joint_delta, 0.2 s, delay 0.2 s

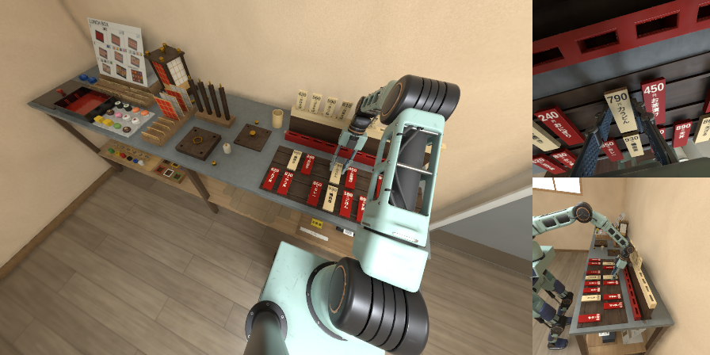R joints -2 63 2 68 -1 69 3, 556 31 34, -35 0 -94, 0 -100 0, 41. Torso joints 396. Base. Camera -16 161 718, 49 20 -85, 38 -92 0

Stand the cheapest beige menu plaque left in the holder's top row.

R498474499516499502503490 B500500500
